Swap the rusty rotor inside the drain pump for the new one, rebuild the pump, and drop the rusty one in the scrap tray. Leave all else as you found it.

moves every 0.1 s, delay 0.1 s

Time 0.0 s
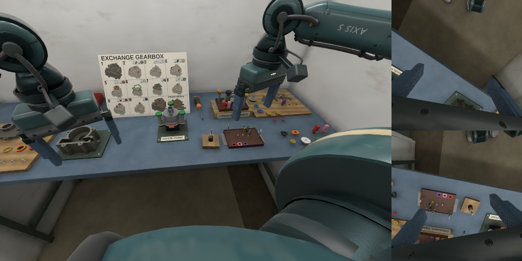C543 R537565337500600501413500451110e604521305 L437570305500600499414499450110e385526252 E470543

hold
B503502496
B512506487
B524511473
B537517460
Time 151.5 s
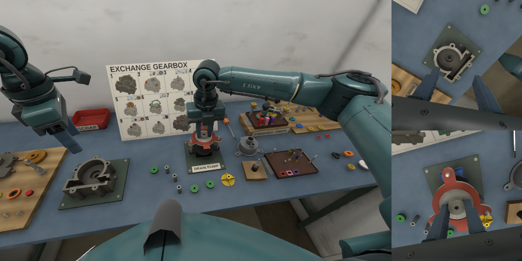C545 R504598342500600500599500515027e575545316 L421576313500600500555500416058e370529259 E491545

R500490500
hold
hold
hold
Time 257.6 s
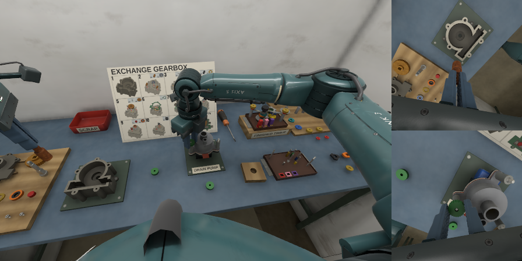C545 R493601335500600501567499574027e566544318 L402571307500600500555500416004e364532244 E491545

R499500500500519500500
R499500500500519500500
R500500500500519500500
R500500500500518500500
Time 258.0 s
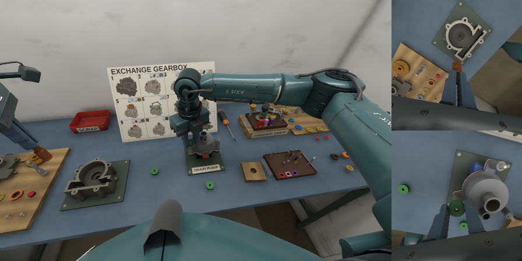C545 R493601335500600500585500553027e566545318 L402571307500600500555500416004e364532244 E491545

R500500500500518500500
R500500500500519500500
R500500500500519500500
R500500500500519500500
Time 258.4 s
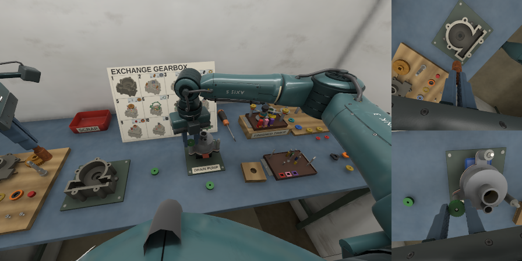C545 R493601335500600500596500528027e566545318 L402571307500600500555500416004e364532244 E491545

R500500500500519500500
R500500500500519500500
R500500500500519500500
R500500500500519500500
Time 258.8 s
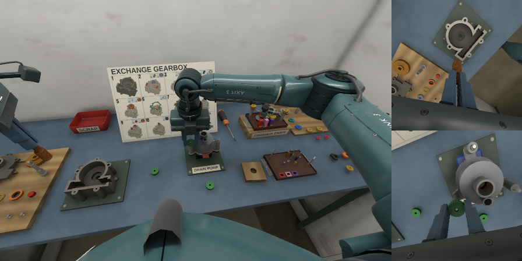C545 R493601335500600500600500501027e566545318 L402571307500600500555500416004e364532244 E491545

R500500500500519500500
R500500500500519499500
R500500500500519499500e498495501
R500500500500518500500
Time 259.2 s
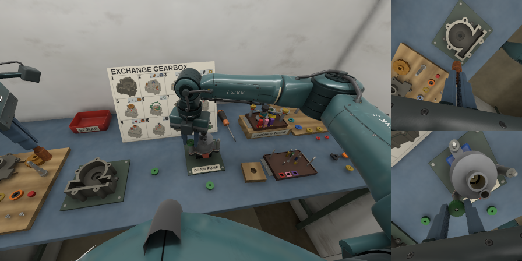C545 R492601335500600500597500474027e566546318 L402571307500600500555500416004e364532244 E491545

R500499500500514500500
R500499500499509500500
R500499500499507500500
R500499500500507499500
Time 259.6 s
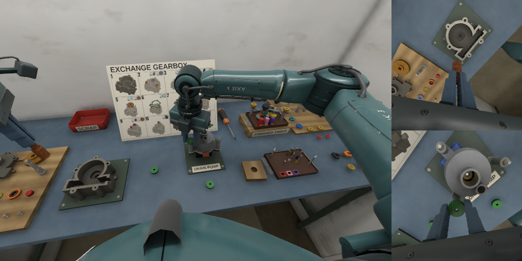C545 R492600334500600500591500458027e566543318 L402569307500600500555500416004e364532244 E491545

R500499500500507499500
R500500500500507500500
hold
hold
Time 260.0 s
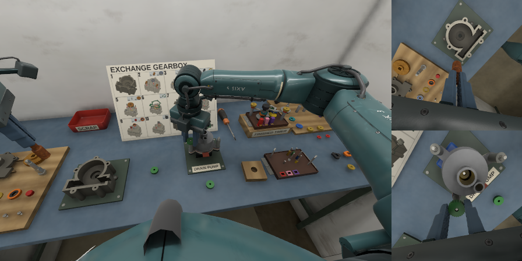C545 R493600334500600500587500450026e566543318 L402569307500600500555500416004e364532244 E491545

hold
R500500500500501500512
hold
hold
